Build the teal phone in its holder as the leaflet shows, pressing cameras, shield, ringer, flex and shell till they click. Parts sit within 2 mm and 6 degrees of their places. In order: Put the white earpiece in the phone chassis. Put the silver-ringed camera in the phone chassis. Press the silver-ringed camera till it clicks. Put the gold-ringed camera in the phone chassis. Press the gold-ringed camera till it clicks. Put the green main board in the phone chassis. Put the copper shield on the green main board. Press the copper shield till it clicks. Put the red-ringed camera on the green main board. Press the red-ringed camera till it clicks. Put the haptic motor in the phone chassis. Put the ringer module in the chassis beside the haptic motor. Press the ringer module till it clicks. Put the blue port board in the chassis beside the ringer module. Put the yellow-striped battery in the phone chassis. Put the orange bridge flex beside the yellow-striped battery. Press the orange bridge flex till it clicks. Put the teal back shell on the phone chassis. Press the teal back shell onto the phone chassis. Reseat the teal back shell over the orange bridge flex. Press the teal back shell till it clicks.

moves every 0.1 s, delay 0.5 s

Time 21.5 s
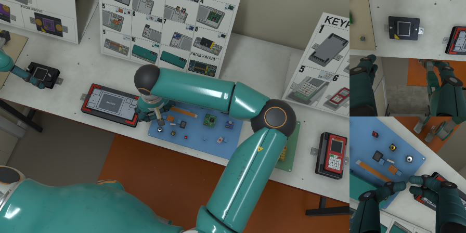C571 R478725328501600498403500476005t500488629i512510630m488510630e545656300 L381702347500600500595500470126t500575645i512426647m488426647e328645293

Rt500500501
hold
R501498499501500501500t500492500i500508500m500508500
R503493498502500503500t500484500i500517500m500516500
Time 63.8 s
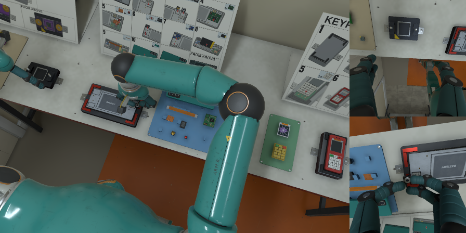C571 R465727337501600499408501540005t500487629i512513631m488504629e528649304 L381702347500600500595500470126t500575645i512426647m488426647e329645293

hold
hold
hold
R501503501499499501500
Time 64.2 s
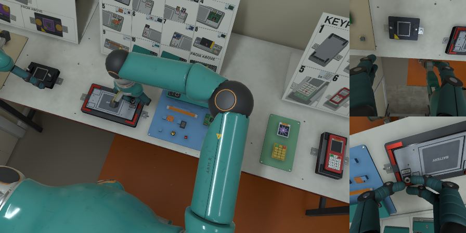C571 R463729339501600500412501548005t500487629i512513631m488504629e526650305 L381702347500600500595500470126t500575645i512426647m488426647e329645293

R501506501
R501506501
R501504501500499500500
R500503501500498501500
R500502500
R500501500
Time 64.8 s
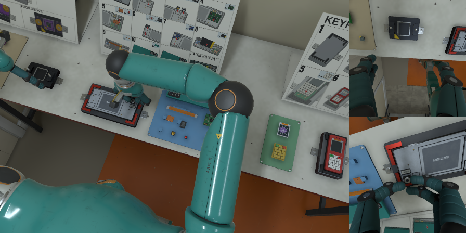C571 R463730340501600499412501547005t500487629i512513631m488504629e527651305 L381702347500600500595500470126t500575645i512426647m488426647e329645293

R500500500499500500500
hold
hold
hold
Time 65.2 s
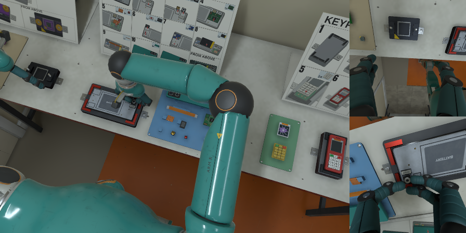C571 R464732340500600499411500546005t500487630i512513631m488504629e527652305 L381702347500600500595500470126t500575645i512426647m488426647e329645293

Rt500501500i500498499
Rt500501500i500499500
Rt500498500i500502500m500502500
Rt500497500i500503500m500503500
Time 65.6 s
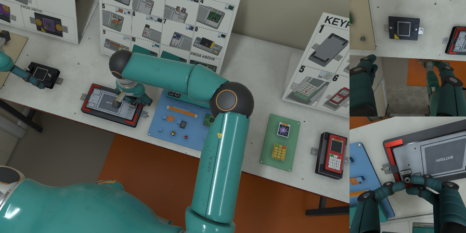C571 R464732340500600498411500546005t500487630i512513631m488504629e527653306 L381702347500600500595500470126t500575645i512426647m488426647e329645293

Rt500495500i500505500m500506500
Rt500498500i500502500m500510501
hold
Ri500499500
hold
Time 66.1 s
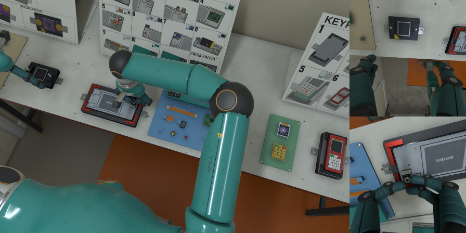C571 R464732340500600498411500546006t500486630i512513631m488504629e527653306 L381702347500600500595500470126t500575645i512426647m488426647e329645293

R500498500
R500495500
R500494500
R498495500501500501500
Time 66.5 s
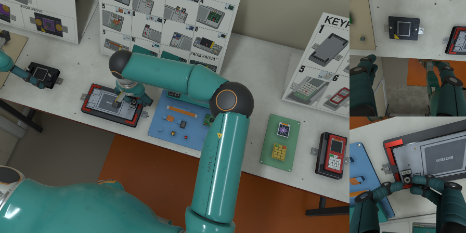C571 R464732340500600498411500546015t500483630i512516631m488513630e527653306 L381702347500600500595500470126t500575645i512426647m488426647e329645293

R495495500502500503500
R493495500502500504500
R492497501502500504500
R493500501502500504500
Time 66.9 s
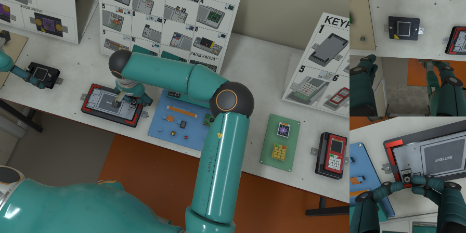C571 R464731340500600498411500546015t500483630i512516631m488515630e527652305 L381702347500600500595500470126t500575645i512426647m488426647e329645293

R495502500501500504500
R498502500501500503500
hold
hold
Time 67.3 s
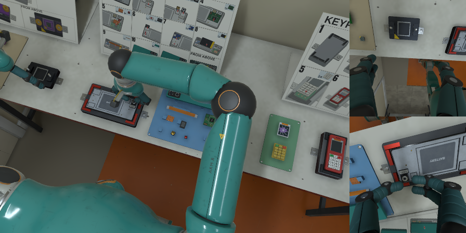C571 R461729340495600501411495546015t500483630i512516631m488515630e528651305 L381702347500600500595500470126t500575645i512426647m488426647e329645293

hold
hold
hold
R499503500
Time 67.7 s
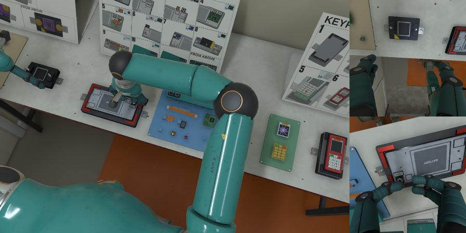C571 R459729340491600503411490545015t500483630i512516631m488515630e530652305 L381702347500600500595500470126t500575645i512426647m488426647e329645293

R499506500
R500508500
R500507500e498499501
R500508500e497499501
R500509500e498503501
R499510500500500500500e499506502
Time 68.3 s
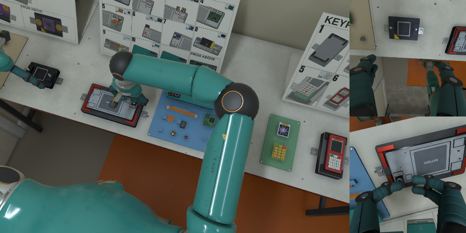C571 R459730340491600503411490545015t500483630i512516631m488515630e529653305 L381702347500600500595500470126t500575645i512426647m488426647e329645293

R499510500t500498504
Rt500498505
hold
Rt500497507
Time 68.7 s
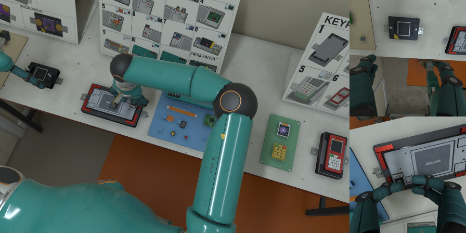C571 R459732340491600503411491545014t500485627i512516631m488515630e529653305 L381702347500600500595500470126t500575645i512426647m488426647e329645293

hold
Rt500496507
R498505501t500496507
R498500500t500495508
R498494500
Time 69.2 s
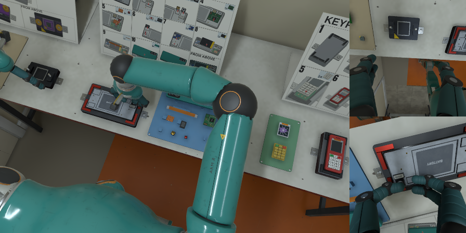C571 R460732340492600503411491545013t500485627i512516631m488515630e529653305 L381702347500600500595500470126t500575645i512426647m488426647e329645293

R500489499t500496505
R506485496501495500500
R511483491501488499500t500501497
R519486485501481498500t500503495
R525490481501475497500e524493489
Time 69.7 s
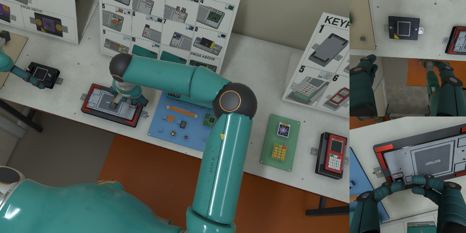C571 R459731340491600503411491545015t500483632i512516631m488515630e529652305 L381702347500600500595500470126t500575645i512426647m488426647e329645293

R528495479501471497500e527494487
R528498478500470497500e526497487
R528501478500470497500
R528503478500470497500
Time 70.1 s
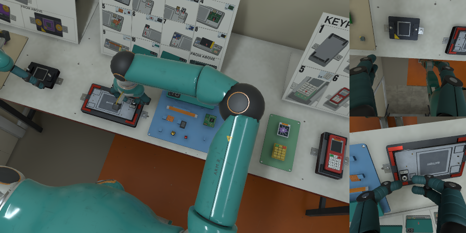C571 R464724337492600503405492530016t500482632i512516631m488515630e534649302 L381702347500600500595500470126t500575645i512426647m488426647e329645293

R528505478500470497500
R528508478499470497500
R526511480499471497500e523505486
R524513482499473498500e519505487
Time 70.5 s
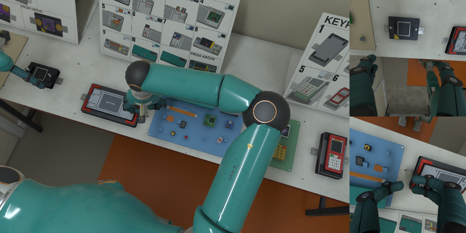C571 R476723327495600502401495486015t500484630i512516631m488515630e546648296 L381702347500600500595500470126t500575645i512426647m488426647e329645293

R517513487499478498500e513506492
R509512492499484499500e506506497
R503509497499491499500
R501505499500496499500
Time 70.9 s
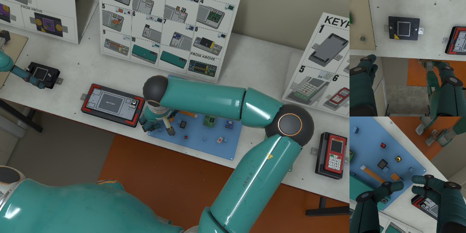C571 R488726317498600500417499445015t500484630i512516631m488515630e557650290 L381702347500600500595500470126t500575645i512426647m488426647e329645293

hold
R500501500500500500500
hold
hold
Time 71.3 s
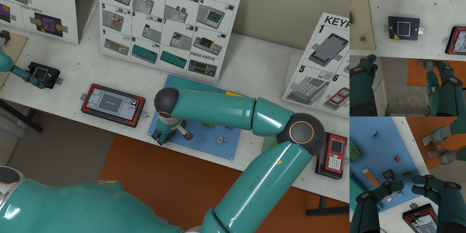C571 R493731313500600499433499426015t500484630i512516631m488515630e561653288 L381702347500600500595500470126t500575645i512426647m488426647e329645293

hold
R500503500
R499506501
R499508501
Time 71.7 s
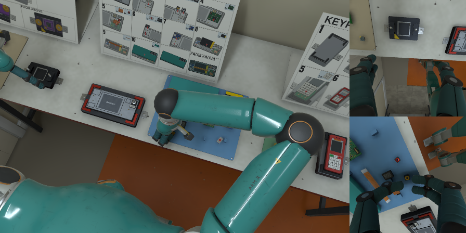C571 R493732313500600499434499425015t500484630i512516631m488515630e561653288 L381702347500600500595500470126t500575645i512426647m488426647e329645293

R500507501
R500505500
R500503500
hold
R500501500
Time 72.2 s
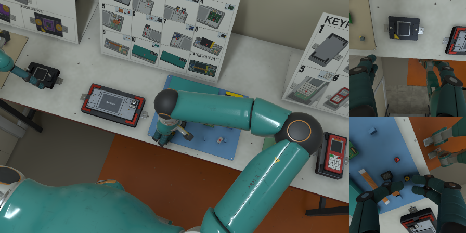C571 R493734314500600499434499425015t500484630i512516631m488515630e560654289 L381702347500600500595500470126t500575645i512426647m488426647e329645293

hold
hold
hold
Rt500505500i500494500m500495500
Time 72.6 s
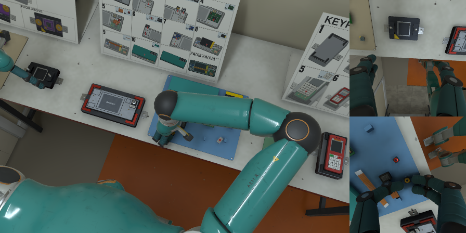C571 R493735314500600499434499425015t500484630i512516631m488515630e560655289 L381702347500600500595500470126t500575645i512426647m488426647e329645293

hold
Ri500494499m500495500
Rt500504500i500494500m500495500
Rt500499499i500499499m500495500
Rm500495500
Rt500502498i500497498m500500499
Rm500501499
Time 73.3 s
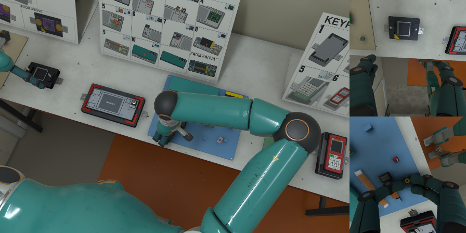C571 R493735314500600499434499425007t500488630i512511631m488511631e560655289 L381702347500600500595500470126t500575645i512426647m488426647e329645293

Rt500503499
hold
R500499500
R500496500
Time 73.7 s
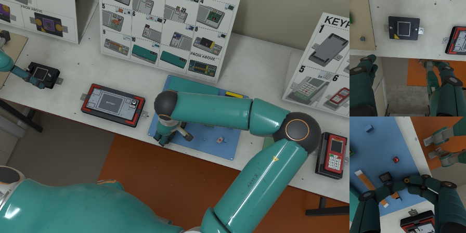C571 R493735314500600499434499425004t500487629i512510631m488506631e560655289 L381702347500600500595500470126t500575645i512426647m488426647e329645293

R500493500
R500492500
R500492500
R500494500
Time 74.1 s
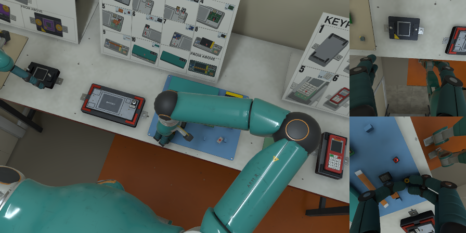C571 R493735314500600499434499425005t500488630i512511631m488507630e560655289 L381702347500600500595500470126t500575645i512426647m488426647e329645293

hold
hold
hold
R500500500
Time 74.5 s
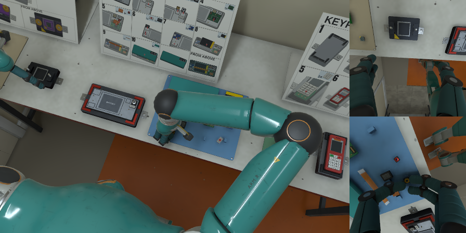C571 R493732314500600499434499425004t500488630i512511631m488507630e560653288 L381702347500600500595500470126t500575645i512426647m488426647e329645293

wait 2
R492497506499499500500
R482495513499497500500
R473493520500497500500
R467491525500497500500e467496521
R463491527500497500500
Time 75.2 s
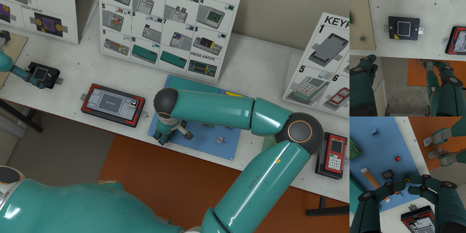C571 R493731314500600499434499425004t500488630i512511631m488507630e560653288 L381702347500600500595500470126t500575645i512426647m488426647e329645293

R462492528501497500500
R462495528501496500500
R463495528501496501500e460503516
R467500524500497500500e464503512
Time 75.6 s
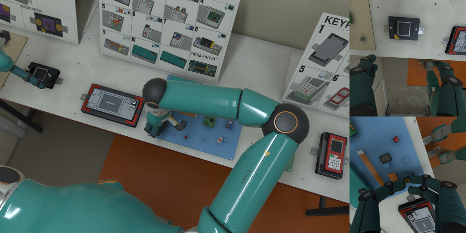C571 R482728322500600498437499422004t500488630i512511631m488507630e550653296 L381702347500600500595500470126t500575645i512426647m488426647e329645293

R472504520500497500500
R481507514501497500500
R490508508501497501500
R496507504501497501500
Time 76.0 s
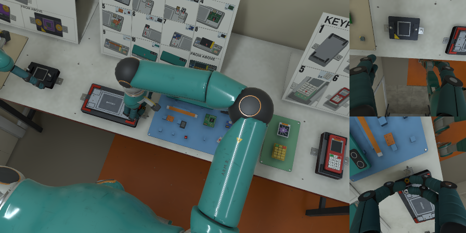C571 R466726334500600498441499419004t500488630i512511631m488507630e533654304 L381702347500600500595500470126t500575645i512426647m488426647e328645294

R499504501
R500502500500499500500
hold
hold
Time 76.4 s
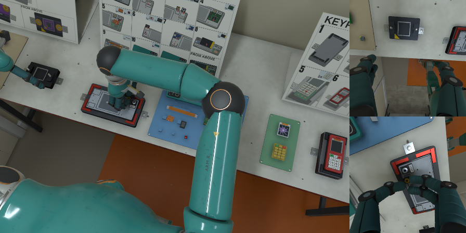C571 R457728341500600498445499416004t500488630i512511631m488507630e523657308 L381702347500600500595500470126t500575645i512426647m488426647e329645293

hold
hold
R499503499
R498506498
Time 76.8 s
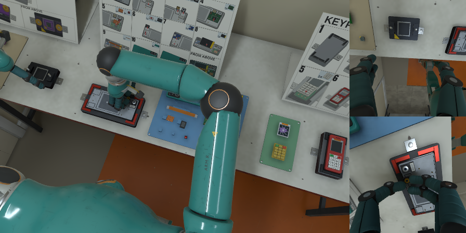C571 R457729341500600498447499415004t500488630i512511631m488507630e523658308 L381702347500600500595500470126t500575645i512426647m488426647e329645293

R498507498501500499500
R499505499
R500503500
R500502500
hold
R500500500
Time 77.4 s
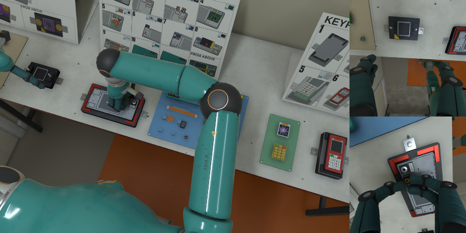C571 R456731340501600499447499415004t500488630i512511631m488507630e522659308 L381702347500600500595500470126t500575645i512426647m488426647e329645293

hold
hold
hold
Rt500501500i500498499
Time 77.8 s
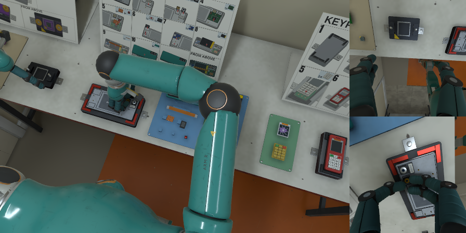C571 R456732340501600499447500415004t500488630i512511631m488507630e522659308 L381702347500600500595500470126t500575645i512426647m488426647e329645293

Rt500499500i500499500
Rt500498500i500502500m500502500
Rt500497500i500503500m500503500
Rt500497500i500504500m500506500
Rt500499500
Rm500504501
Ri500500499
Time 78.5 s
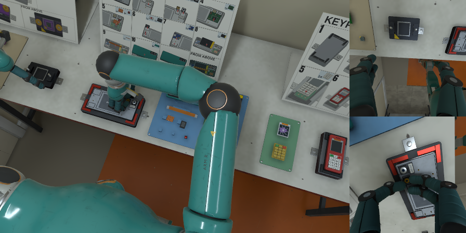C571 R456732340501600499447500415005t500487630i512511631m488507630e522659308 L381702347500600500595500470126t500575645i512426647m488426647e329645293

R500499500
R500497500
R500496500
R500495500
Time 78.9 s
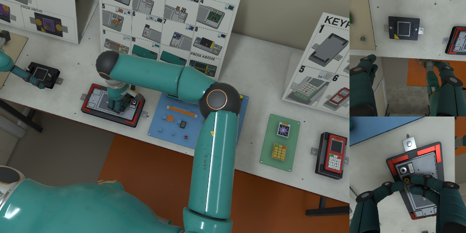C571 R456732340501600499447500415012t500484630i512514631m488512630e522659308 L381702347500600500595500470126t500575645i512426647m488426647e329645293

R500495499500503500500
R499495498499507500500
R499496497499510501500
R498497496499511502500
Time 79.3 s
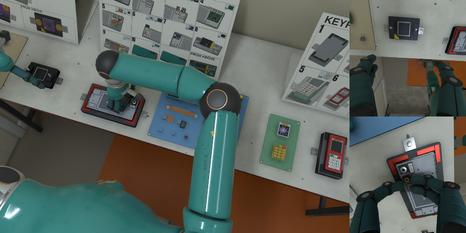C571 R456731340501600499447500415012t500485630i512514631m488514630e522659308 L381702347500600500595500470126t500575645i512426647m488426647e329645293

R498499495499511501500e501497499
R498500495498511501500e500496499
R498501496498509501500
R499502497499505501500
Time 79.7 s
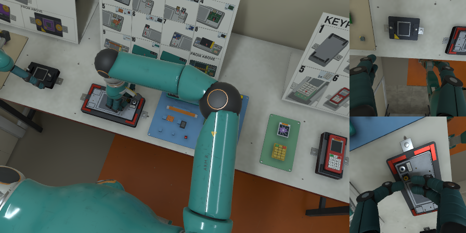C571 R456729340500600498440499420012t500485630i512514631m488514630e522658308 L381702347500600500595500470126t500575645i512426647m488426647e329645293

R499501499500502500500
R500501499500501500500
hold
R500500500
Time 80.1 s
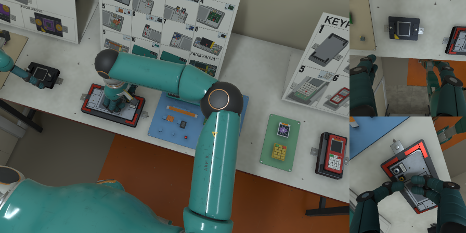C571 R455729338498600496428496431012t500485630i512514631m488514630e523657308 L381702347500600500595500470126t500575645i512426647m488426647e328645293

hold
hold
R500503500
R500506500501499501500
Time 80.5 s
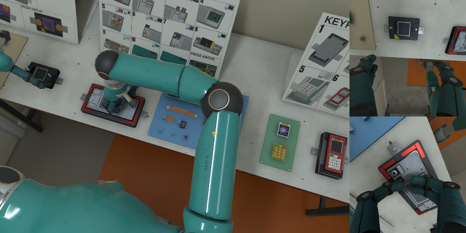C571 R455729337498600496426496432012t500485630i512514631m488514630e523657308 L381702347500600500595500470126t500575645i512426647m488426647e329645293

R500508500
R501508500
R500508500
R500509500
R499510499
R499510499
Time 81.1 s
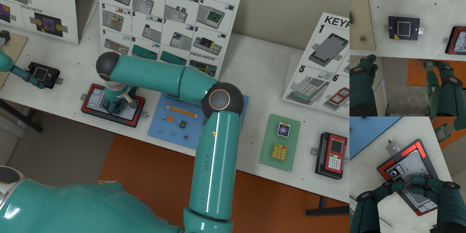C571 R455731337497600497427496432012t500485630i512514631m488514630e523658308 L381702347500600500595500470126t500575645i512426647m488426647e328645293

Rt500497505
R499509498499500500500t500496506
Rt500495507
hold
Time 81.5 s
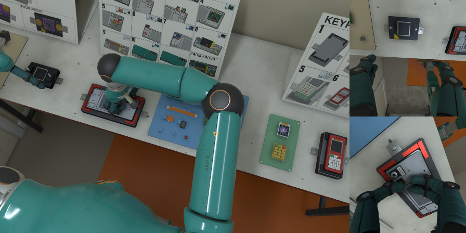C571 R455733338497600498427497432010t500487626i512514631m488514630e524659308 L381702347500600500595500470126t500575645i512426647m488426647e329645293

R499508498t500489508i500505500m500505500
R499504498t500478508i500514500m500514500
R499499499t500468509i500521505m500521505
R501494501t500458514i500526516m500526516
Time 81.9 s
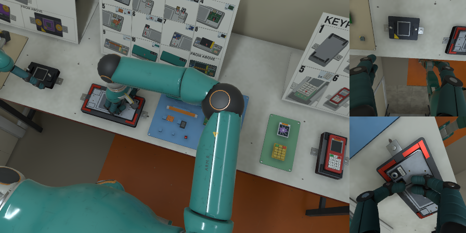C571 R455733338498600498427497432010t500487626i512514631m488514630e523659308 L381702347500600500595500470126t500575645i512426647m488426647e329645293

R503489501t500449512i500520514m500521514
R507484498498497501500t500479509i500512508m500512508e508490496
R513482495498493501500t500503504i500509503m500507502
R526482492498492501500t500514502m500504501
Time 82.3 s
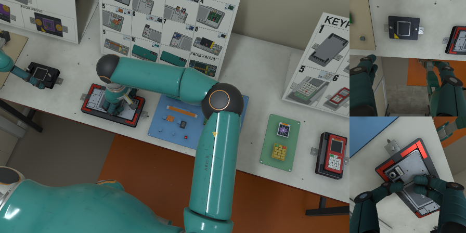C571 R454732337498600498427497432033t500475630i512525632m488525632e523658308 L381702347500600500595500470126t500575645i512426647m488426647e328645293

R537484489497492501500t500512501i500503501
R546488487497492501500e542496485
R551491486497492501500e543496480
R552493484496492501500e545497476
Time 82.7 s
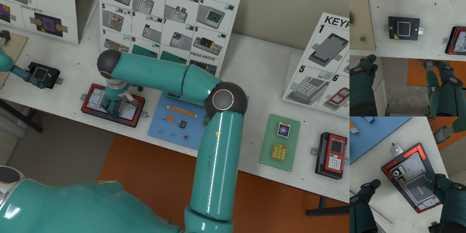C571 R458726336497600496430495428092t500437645i512546646m488546646e526655306 L381702347500600500595500470126t500575645i512426647m488426647e329645293

R553495484496492501500e543500474
R553497484497492501500e541503472
R553501484497492501500e538504470
R553503485497492501500e535503468
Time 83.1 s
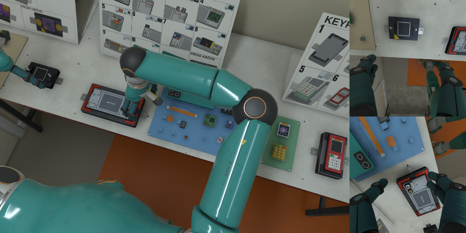C571 R476720331496600492440491421084t500449646i512549647m488549646e544653299 L381702347500600500595500470126t500575645i512426647m488426647e329645293

R551506485497492501500
R544508487497492501500
R534511490497492501500
R521511494497492501500
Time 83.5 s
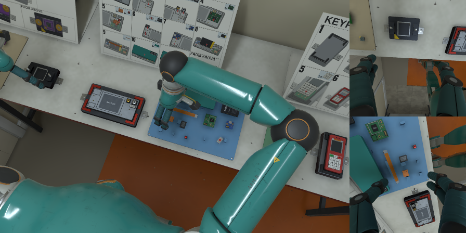C571 R499719323495599487450486415084t500449646i512549647m488549646e563653286 L381702347500600500595500470126t500575645i512426647m488426647e329645293

R512510497497492501500
R506508499498494501500
R502505500
hold
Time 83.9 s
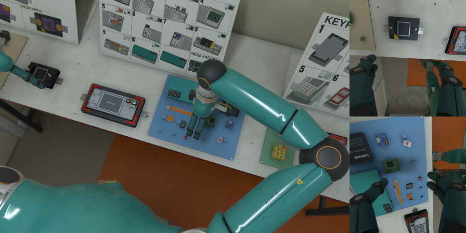C571 R518722317494598482461481410084t500449646i512549647m488549646e574656274 L381702347500600500595500470126t500575645i512426647m488426647e328645293

hold
hold
hold
hold
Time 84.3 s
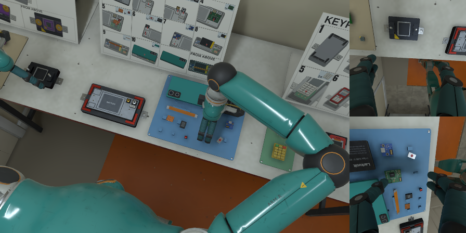C571 R522725316494598479469478407084t500449646i512549647m488549646e575659273 L381702347500600500595500470126t500575645i512426647m488426647e328645293

R500501502498500501500
R500502503496499502500
R500504503494499502500
R500505502495500501500
R501504501496500501500
R500503500497500501500
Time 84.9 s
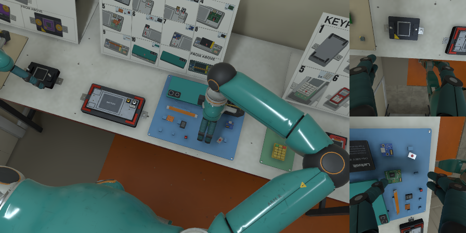C571 R522725317494597478469477408084t500449646i512549647m488549646e575659274 L381702347500600500595500470126t500575645i512426647m488426647e328645293

R500502500
R500501500499500500500
R500500499
R499500497
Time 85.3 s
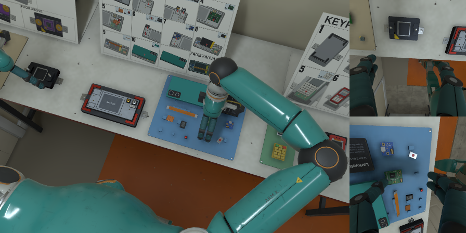C571 R522727318491595471471470409084t500449646i512549647m488549646e573661276 L381702347500600500595500470126t500575645i512426647m488426647e328645293

R499500495
R499500495e501497498
R499500497e500497499
Re500497499
